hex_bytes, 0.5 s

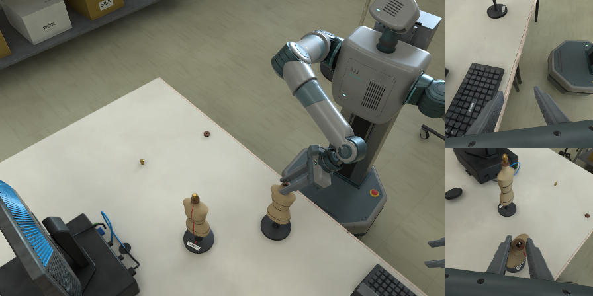R 206 1038 700, -61 79 6, 10 0 99, 32. L 692 1196 537, -50 83 25, 45 0 90, 67. Base. Camera 2048, 0 77 64, 100 0 0

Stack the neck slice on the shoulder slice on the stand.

7D3807832800800800D57800800800800800800794800800800
